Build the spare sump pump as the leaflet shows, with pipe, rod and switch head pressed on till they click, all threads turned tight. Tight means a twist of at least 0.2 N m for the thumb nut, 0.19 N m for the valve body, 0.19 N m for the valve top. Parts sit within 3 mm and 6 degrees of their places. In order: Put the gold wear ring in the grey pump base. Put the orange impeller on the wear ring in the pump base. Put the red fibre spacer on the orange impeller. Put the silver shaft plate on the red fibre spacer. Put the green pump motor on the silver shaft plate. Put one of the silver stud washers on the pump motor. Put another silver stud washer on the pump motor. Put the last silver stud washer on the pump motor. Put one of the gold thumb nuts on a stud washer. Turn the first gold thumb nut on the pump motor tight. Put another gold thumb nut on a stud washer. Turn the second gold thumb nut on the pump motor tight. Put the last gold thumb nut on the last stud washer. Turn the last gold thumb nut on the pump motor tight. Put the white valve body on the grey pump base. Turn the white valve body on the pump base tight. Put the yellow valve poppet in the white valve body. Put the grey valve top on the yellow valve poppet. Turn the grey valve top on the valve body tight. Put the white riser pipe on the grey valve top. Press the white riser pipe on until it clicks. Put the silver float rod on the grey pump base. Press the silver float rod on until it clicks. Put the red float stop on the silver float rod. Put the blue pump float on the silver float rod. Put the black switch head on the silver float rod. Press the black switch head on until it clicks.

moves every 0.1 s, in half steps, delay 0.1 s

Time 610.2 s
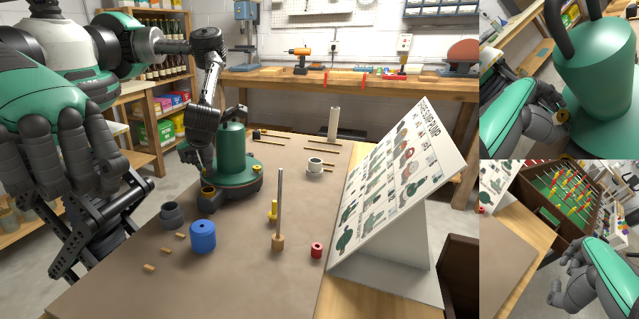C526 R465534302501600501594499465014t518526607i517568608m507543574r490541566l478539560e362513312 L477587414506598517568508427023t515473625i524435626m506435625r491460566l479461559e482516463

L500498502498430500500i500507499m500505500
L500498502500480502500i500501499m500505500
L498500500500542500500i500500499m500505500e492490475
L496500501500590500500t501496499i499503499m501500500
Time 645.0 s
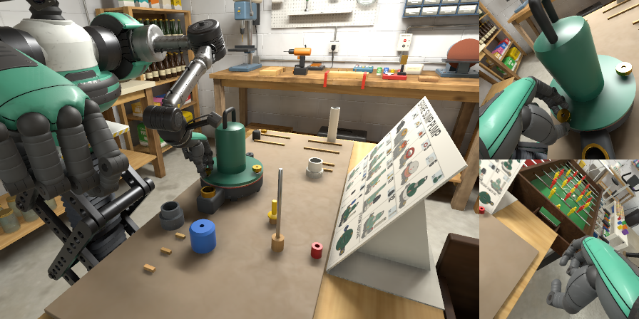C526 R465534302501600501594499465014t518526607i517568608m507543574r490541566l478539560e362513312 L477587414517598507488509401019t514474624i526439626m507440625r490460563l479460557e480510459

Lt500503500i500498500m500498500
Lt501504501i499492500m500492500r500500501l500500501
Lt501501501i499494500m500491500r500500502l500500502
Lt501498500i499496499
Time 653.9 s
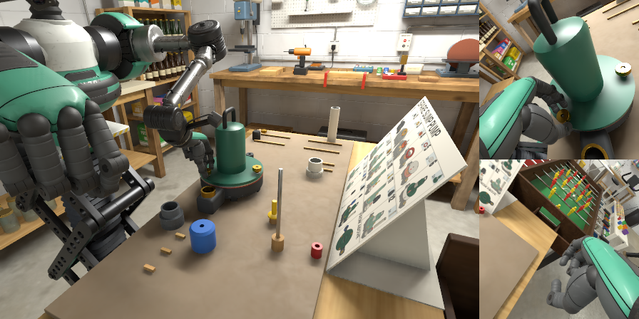C526 R465534302501600501594499465014t518526607i517568608m507543574r490541566l478539560e362513312 L478587414516598506488508401027t517476625i525433625m506434625r491460562l479461556e480510460

Lt498498500r499500503
L500500500500474500500l500500502e497502494
L500500498500428500500r500500502
L501500496500398500500r500500501l500500501
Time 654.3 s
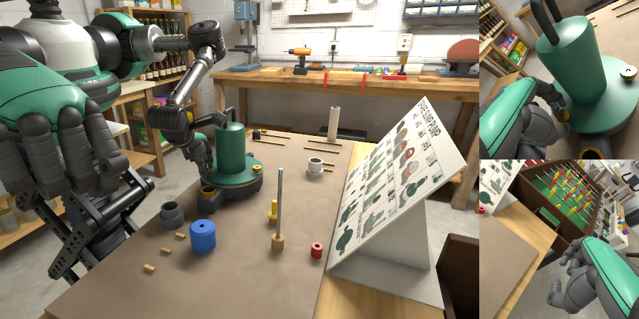C526 R465533302501600501594499465014t518526607i517568608m507543574r490541566l478539560e362513312 L477587414515598510512508401026t515474624i524432625m506433625r490460565l479461558e480512459

L502502498498388500500l500500501e509534517
L502500500498386500500t500494500i500504501m500504501
L504498501498386500500e517520548
L504498501500410500500t500499500i500505500m500505500
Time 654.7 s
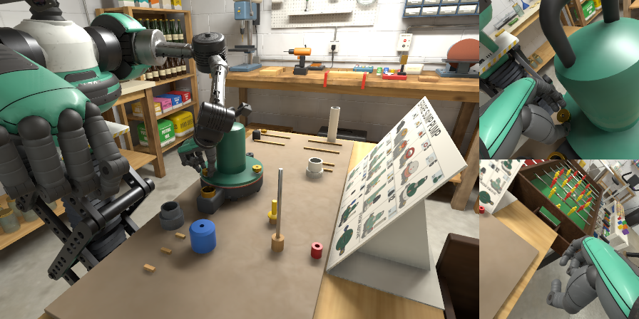C526 R465534302501600501594499465014t518526607i517568608m507543574r490541566l478539560e362514312 L478587414502598517582508444022t514472625i524435626m506435626r490460566l479461559e482518466

L500500502500454502500i500507500m500506500
L496500503498512500500i500507500m500506500
L496498503498570500500i500506500m500506500e490486463
L496500503500604500500t501496499i499502499m500501499
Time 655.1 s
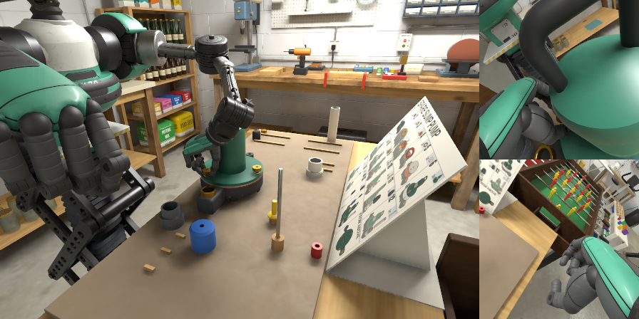C526 R465534302501600501594499465014t518526607i517568608m507543574r490541566l478539560e362514312 L477587414502599517580508441019t515475625i524441626m506441626r490460566l479461559e482518465

L498500500502616498500t501485496i498506497m500504497r500500499l500500499e486474458
L500498502502616498500t501475492i497512495m499508495r500500497l501500498
L501498504502616500500t501470489i497517493m499512494l501500497e494460485
L500496502500590500500r500500497
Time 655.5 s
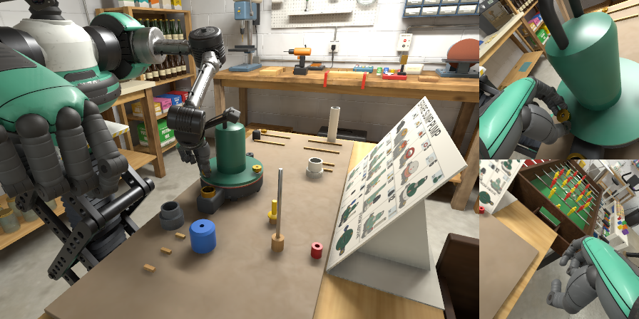C526 R465534302501600501594499465014t518526607i517568608m507543574r490541566l478539560e362513312 L477587414515598509507508401015t517471624i524440626m505442624r490460564l479461557e480512459

L500496502500544500500t499472489m500511495r500500497l501499497
Li497517493r500500497
Lt498472489r500500497l500499498
Lr500499497l500500498
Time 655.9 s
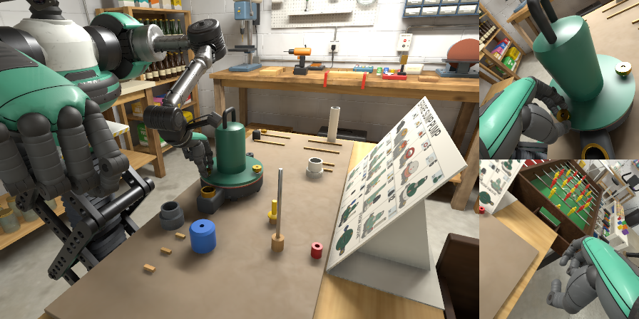C526 R465534302501600501594499465014t518526607i517568608m507543574r490541566l478539560e362513312 L477587414516598506487508401014t517471624i525441626m505443624r490460560l479460554e480510460

Lt498486496i498508497m500505498r500500499l500500499
Lt501500500i499500500m500501500r500500501l500500501
Lt500501500i499499500m500499500
Lt500501500i500498500m500499500
Lt500501500i500498500m500498500r500500501
Lt500502500i500497500m500497500l501500500
Lt499504500i499494500m500493500r500500502l500500502
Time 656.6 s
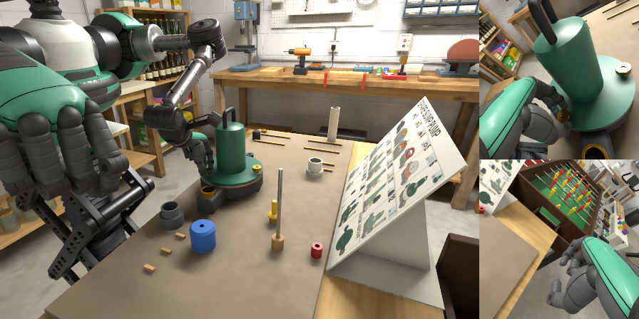C526 R465534302501600501594499465014t518526607i517568608m507543574r490541566l478539560e362513312 L477587414516598506488508401020t517474625i525438626m505440625r490460561l479460555e480509460

Lt498502500m501492500r500500503l501501503
Lt498499500i499497500m501494500r500499503l500501504
Lm501498500r500500502
L500500498500474500500r500500502
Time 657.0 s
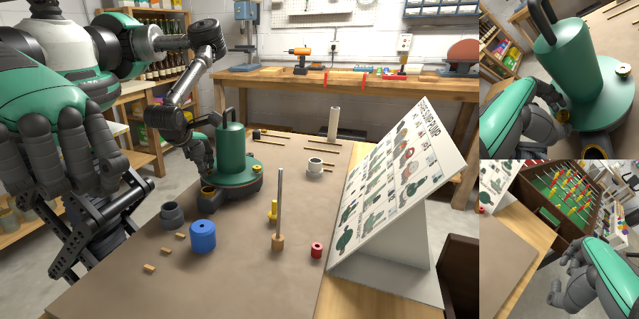C526 R465534302501600501594499465014t518526607i517568608m507543574r490541566l478539560e362513312 L478587414516598506488508401028t516475625i524432626m506432625r490460564l479461558e480509460

L500500498500430500500m500501500l500500501
L502500498500398500500
L502500498500386500500e506530515
L502500500498386500500t500494500i500507500m500505500
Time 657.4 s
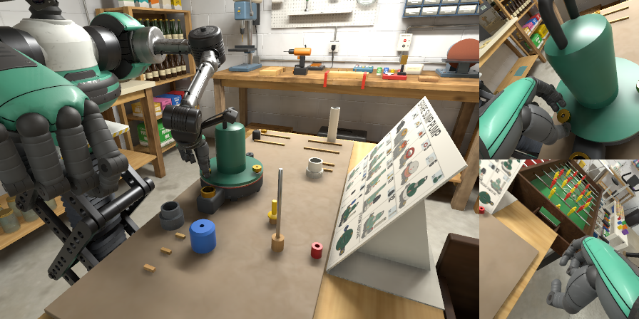C526 R465534302501600501594499465014t518526607i517568608m507543574r490541566l478539560e362513312 L477587414510598514542509410027t515474625i524432626m506433625r490460565l479461559e481516461

L504500499498386500500e516520550
L504500501498410500500t500499500i500507500m500505500
L500500502500454500500i500505499m500505500
L498500502500512500500i500502499m500505500
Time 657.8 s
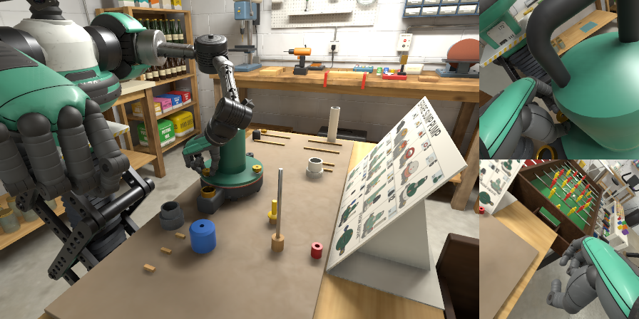C526 R465534302501600501594499465014t518526607i517568608m507543574r490541566l478539560e362513312 L478587414498598517591508460020t514473625i524438626m506438625r490460565l479461559e483519469

L496500501498570500500m500505500e490488461
L496500501500606500500t501491498i499505499m500502499
L498498502502616500500t501480494i498510497m500505497r500500498l500499498e486474458
L501498504502616498500t500476493i498513496m500506496r500500497l501500497
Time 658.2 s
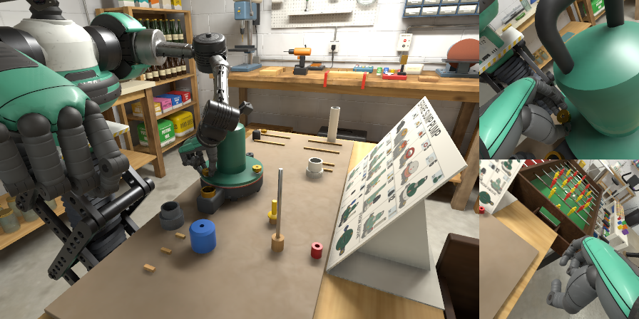C526 R465534302501600501594499465014t518526607i517568608m507543574r490541566l478539560e362513312 L477587414506599516566508425018t516474625i524439626m506442625r490460565l479461559e481517463

L501498504500616498500t498478493m500507496l501499497e496462488
L500498502500590500500t498476492i498514495m500508496r500500497l501499497
L502498502502544500500t498475491i497517494r500500497
Lt498472489i496518493m499509496l500500498
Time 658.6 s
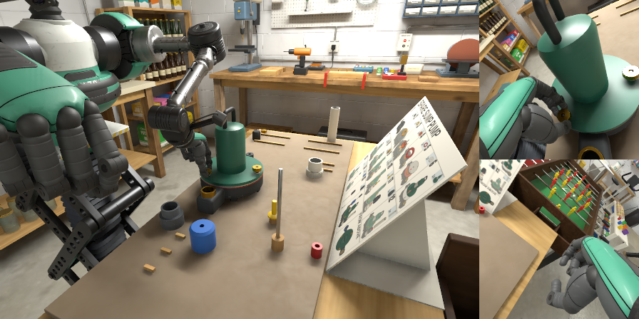C526 R465533302501600501594499465014t518526607i517568608m507543574r490541566l478539560e362513312 L477587414516598506489508401015t518471624i524439626m506442624r491460562l479460556e480510460

Lr499500497l500500498
Li497518493l500500498
L502498500t499486496i500510497m500504498r500500499l500500499
Lt501500500i501500500m501500500r501500502l500500501
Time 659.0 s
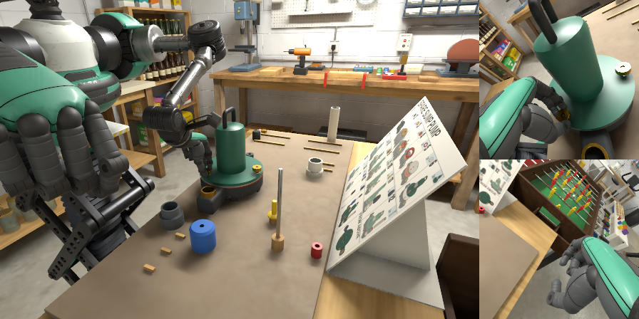C526 R465534302501600501594499465014t518526607i517568608m507543574r490541566l478539560e362513312 L477587414517598507487509401015t517470624i523439626m505443624r490460559l479460553e480510460

Lt501501500i500499500m501499500r501500502
Lt500502500i500498500m501498500
Lt500502500i500498500m500498500
Lt500502500i500498500m500497500
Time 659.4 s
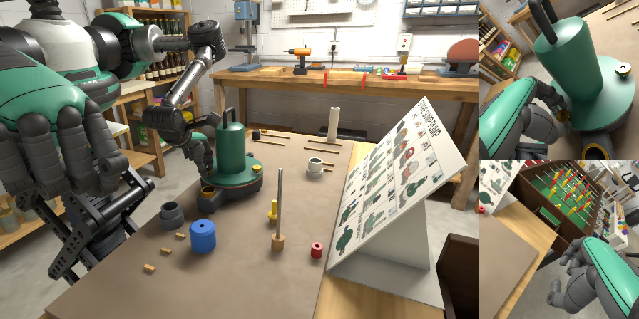C526 R465534302501600501594499465014t518526607i517568608m507543574r490541566l478539560e362513312 L477587414517598507487509401020t518473625i524436626m506440625r491460560l479460554e480510460

Lt499503500i500495499m500493500r499500502l500500502
Lt498501500i500496499m500492500
Lt498499500i500498500
Li500500499m500498501r500500502l500500502
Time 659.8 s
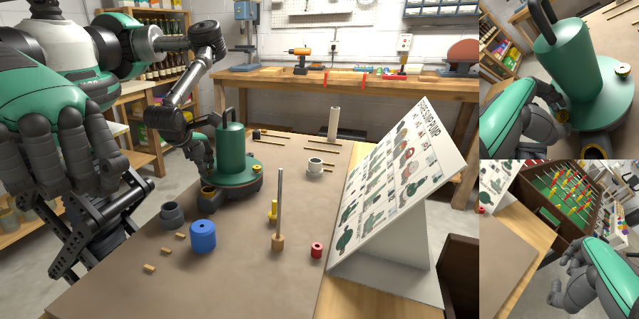C526 R465534302501600501594499465014t518526607i517568608m507543574r490541566l478539560e362513312 L478587414517598506488509401028t516475625i524432626m506432625r490460562l478460556e480510460

L500500500500474500500i500501500r500500502
L502500498498428500500r500500502l500500502e500522498
L501500496498398500500r500500502
L502500498500388500500r500500502
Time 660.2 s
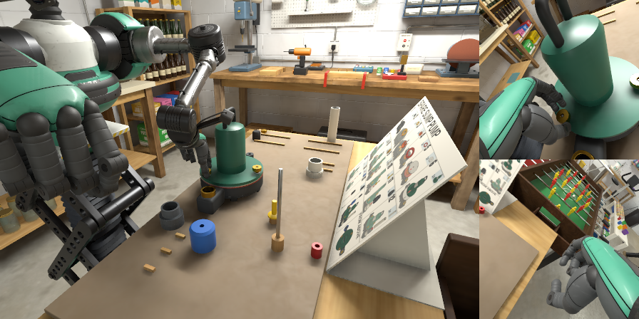C526 R465534302501600501594499465014t518526607i517568608m507543574r490541566l478539560e362513312 L478587414512598512533508406026t515474625i524433626m506432626r490460565l478460558e480514460

L502500500500386502500t500494500i500506500m500505500l501501501e511526531
L504500501498386502500
L504498499498410500500t500497500i500506500m500506500
L502500502500454500500t501500500i500506500m500506500
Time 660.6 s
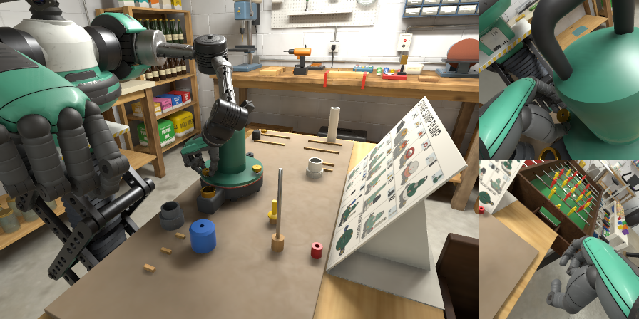C526 R465534302501600501594499465014t518526607i517568608m507543574r490541566l478539560e362514312 L478587414499598518590509457020t514472625i524437626m506437626r490460566l479461559e483520468

L498500502498512500500t501500499i500501499m500506499e499492494
L496500503498570500500t501487497i499506498m500505498r500500499
L496500501500606498500t502475492i498509496m500507495r500500497l500500498e484480450
L498500500502616498500t502466487i497514495m500510494
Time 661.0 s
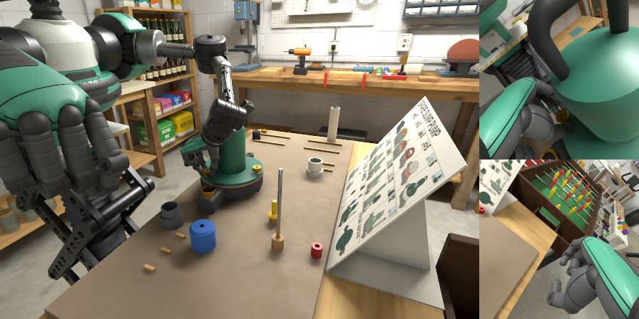C526 R465534302501600501594499465014t518526607i517568608m507543574r490541566l478539560e362513312 L478587414506599516566508425016t517471625i524439626m506440625r490460565l479461559e481517463

L498498502502616500500t500472490i497513495m500508496r500500497l501500497e490466473
L499498506502616500500t497473489i497515494m500509496r500500497
L501496506502590498500t495473489i497517494m500509496r500500497l501499498
L503496504500544498500t493472489i498517494r500500497l500500498
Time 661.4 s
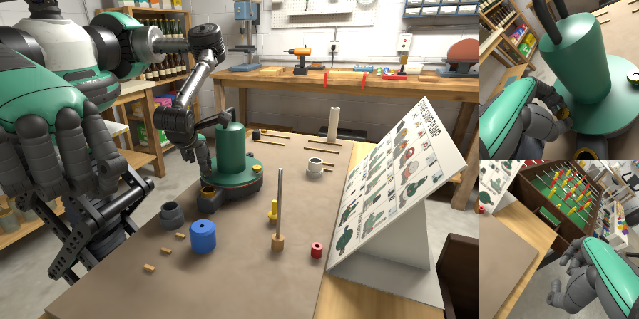C526 R465534302501600501594499465014t518526607i517568608m507543574r490541566l478539560e362513312 L477587414516598507493508401013t521469624i523438626m505442624r490460561l479461556e480511460

L504496501500512500500r500500497l500500498
Lt491472488m501507497l500500498
hold
Lt494486495i498508497m500504498
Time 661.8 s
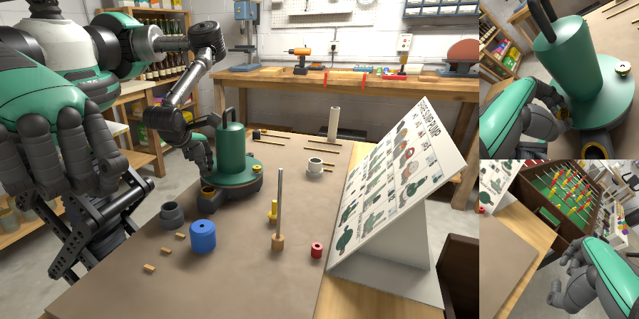C526 R465534302501600501594499465014t518526607i517568608m507543574r490541566l478539560e362513312 L477587414516598506487508401013t521468624i525439626m505442624r491460559l479460553e480511460

Lt501500500i499500500m499500500r500500501l500500501
Lt500501500i500499500m500499500
Lt500501500i500499500m500498500
Lt499501500i500498500m501497500
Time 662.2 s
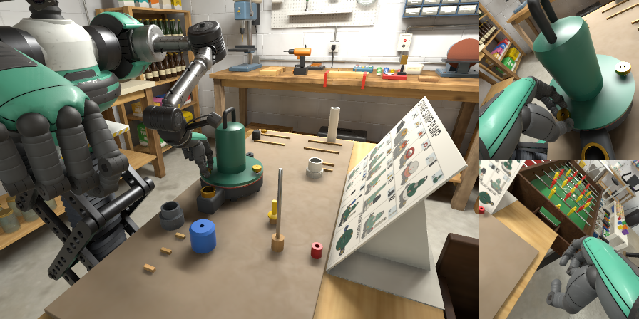C526 R465533302501600501594499465014t518526607i517568608m507543574r490541566l478539560e362513312 L477587414517598506487508401017t522471625i524437626m505441624r491460560l479460554e480511460

Lt499502500i500497500m500497500
Lt497504500i500495500m501494500r500500502l500500502
Lt495503500i500497500m501493501r500499504l501501503
Lt495501500m501495501
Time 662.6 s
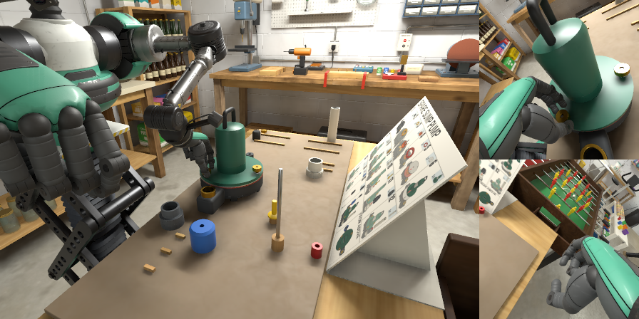C526 R465534302501600501594499465014t518526607i517568608m507543574r490541566l478539560e362513312 L478587414517598506488508401026t519474625i524433626m506434624r491460562l479460556e480510460

Lt496499500r499499503l500501502
L500500500500482500500r499500502l500500502
L500500498500450500500r500500502
L500500498500426500500r500500502e500522498
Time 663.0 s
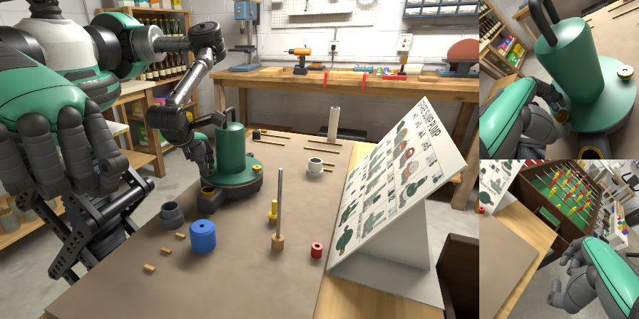C526 R465534302501600501594499465014t518526607i517568608m507543574r490541566l478539560e362513312 L478587414515598509505508400026t516474625i524433626m506432625r490460565l479461558e480513460

L500500498500420500500l500500501
L500500498500438500500t499493499i500507499m500505500
L500498500498470500500
L500500502498492500500t500497500m500505500
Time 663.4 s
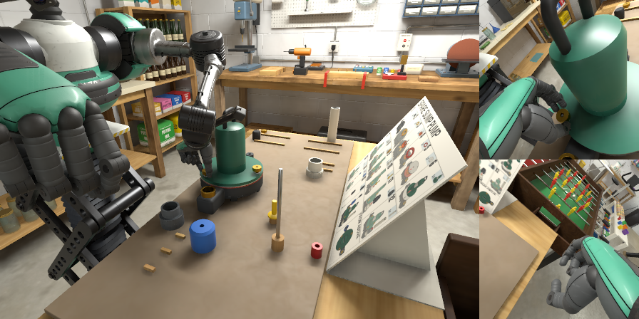C526 R465534302501600501594499465014t518526607i517568608m507543574r490541566l478539560e362514312 L478587414510598515546508412020t515471625i524437625m506436625r490460566l478461559e481516460

Lt501500500i499500500m500505500
Lm500505500
Lt500499499m500502500
Lt501484496i499506499m500504498r500500499l500500499
Lt502473491i499512496m500510495r500500497l501500497
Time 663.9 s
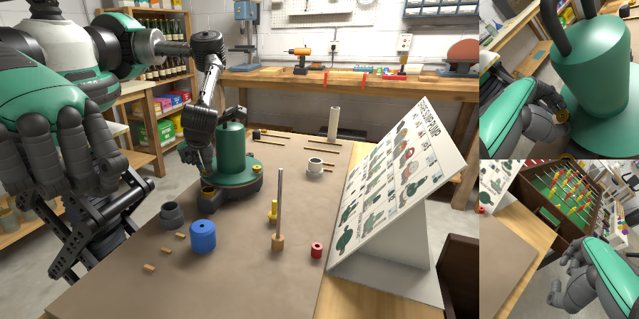C526 R465534302501600501594499465014t518526607i517568608m507543574r490541566l478539560e362514312 L478587414510598514547508412019t515473625i523437625m506439626r490460566l478461559e481516461

Lt503473491
Lt504473490i498512495m499511494r500500497l501499497
L500498502500512500500t504471488i497513495m499513493r500500497l501499497
L500498502500534500500t505468487i497515495m499514493e497486492
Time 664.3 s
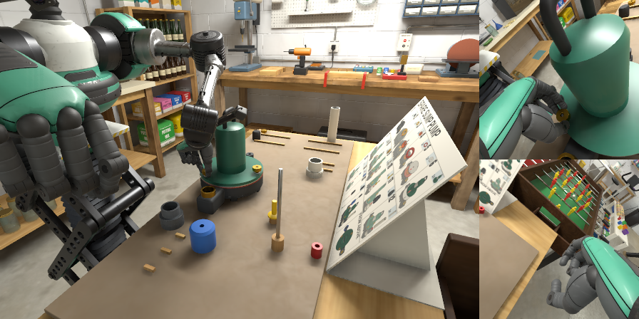C526 R465534302501600501594499465014t518526607i517568608m507543574r490541566l478539560e362514312 L478587414510598514546508411015t514470624i524438625m506440625r490460563l479461556e481516461

L498498502502550500500t505468486i498515494r500500497l500500498
L501498504502554500500t503467486i498517494r500500497l500500498
L503498504500554500500l500500498
L503498504500554500500t499468486r500499497l500499498e500474498
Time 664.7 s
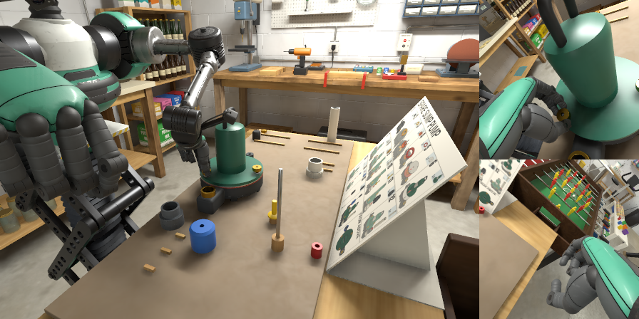C526 R465534302501600501594499465014t518526607i517568608m507543574r490541566l478539560e362513312 L477587414514598510512508401014t519469624i524438625m505442624r490460559l479460553e480513460

L503498504502544500500
Lt495469486i497517493
L504496501500506498500
Lt492469486m500509495r499499499l500499499
